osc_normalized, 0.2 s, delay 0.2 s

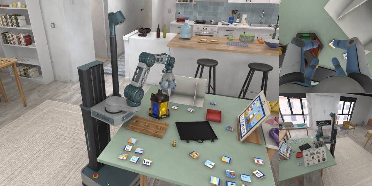R 288 455 988, 1 0 -100, 97 24 1, 64, tips 0 -41 157, 42 0 158, 0 42 158, -44 0 158. Base. Camera 1040 -1069 1801, -51 73 -45, 82 57 0

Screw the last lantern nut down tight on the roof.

[0.055, -0.114, 0.009, -0.037, 0.027, 0.169, 0.57, 0.000, 0.018, 0.000, -0.020, 0.000, 0.000, 0.000, -0.020, 0.000, 0.025, 0.000, 0.000, 0.000, 0.000, 0.000]
